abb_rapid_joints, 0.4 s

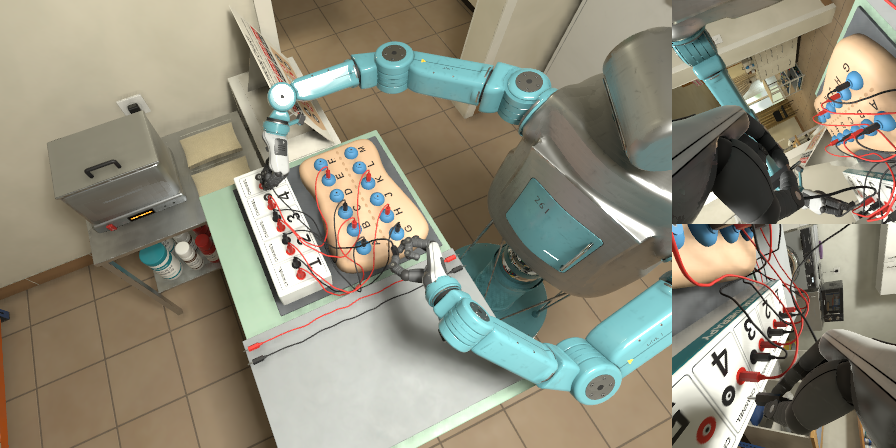R joints 90 62 -83 50 134 -60 -116, 622 -499 1010, 60 -10 -80, 22 97 4, 1, tips 15 34 124, 16 55 125, 6 45 63. L joints 70 6 -45 81 100 -70 -121, 500 -133 1115, 43 -81 -39, 89 45 3, 2, tips 18 -34 107, 19 -56 108, 6 -46 62. Torso joints 302. Base. Camera 757 87 1896, -22 -39 -89, -83 56 -3
T_ROB_R: MoveAbsJ [89.7,62.5,-83.0,49.9,134.1,-59.6,-116.3], vmax, fine, tool0;
T_ROB_R: g_MoveTo 1.1;
T_ROB_R: Set_thumb [14.9,33.6,124.0];
T_ROB_R: Set_index [16.2,54.5,125.4];
T_ROB_R: Set_middle [6.3,44.9,62.5];
T_ROB_L: MoveAbsJ [70.0,5.5,-44.5,81.0,100.1,-70.0,-121.0], vmax, fine, tool0;
T_ROB_L: g_MoveTo 1.8;
T_ROB_L: Set_thumb [17.9,-33.9,106.7];
T_ROB_L: Set_index [18.6,-55.9,107.8];
T_ROB_L: Set_middle [6.4,-45.5,62.5];
Set_torso [302.4];
Set_base [0.0,0.0,0.0];

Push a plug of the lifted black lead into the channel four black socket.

T_ROB_R: MoveAbsJ [86.9,62.1,-82.2,49.3,134.8,-58.0,-117.8], vmax, fine, tool0;
T_ROB_R: g_MoveTo 0.2;
T_ROB_R: Set_thumb [16.9,55.6,116.0];
T_ROB_R: Set_index [20.2,32.5,115.4];
T_ROB_R: Set_middle [6.3,44.9,62.4];
T_ROB_L: MoveAbsJ [69.2,4.6,-44.7,79.2,100.4,-70.5,-123.9], vmax, fine, tool0;
T_ROB_L: g_MoveTo 0.0;
T_ROB_L: Set_thumb [18.9,-45.9,100.6];
T_ROB_L: Set_index [21.6,-44.0,99.9];
T_ROB_L: Set_middle [6.4,-45.6,62.4];
